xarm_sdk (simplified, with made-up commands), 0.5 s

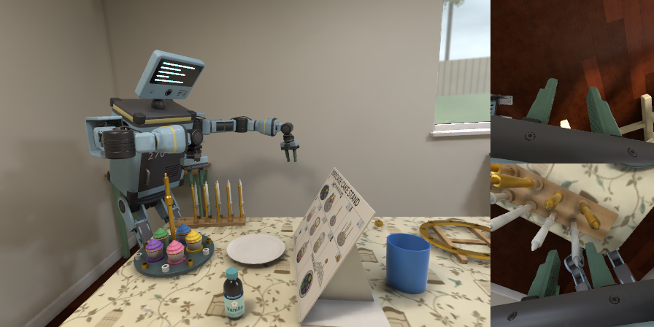R 379 -47 177, -2 -1 -100, -31 -95 1, 34. L 448 708 153, 8 9 -99, 100 -1 8, 40. Base. Camera 1247 -778 470, -61 77 -19, 79 61 -6
right.set_servo_cartesian([379.4, -47.5, 176.9, 179.2, 0.7, -17.9])
right.set_gripper_position(266)
left.set_servo_cartesian([448.3, 708.2, 152.6, 175.4, -5.0, 89.7])
left.set_gripper_position(306)
base.move(0.0, 0.0, 0.0)

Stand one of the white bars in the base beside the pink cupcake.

right.set_servo_cartesian([378.1, -48.7, 157.4, 179.7, 0.7, -17.9])
left.set_servo_cartesian([448.3, 708.0, 152.5, 175.4, -5.0, 89.7])
base.move(0.1, -0.1, 0.0)
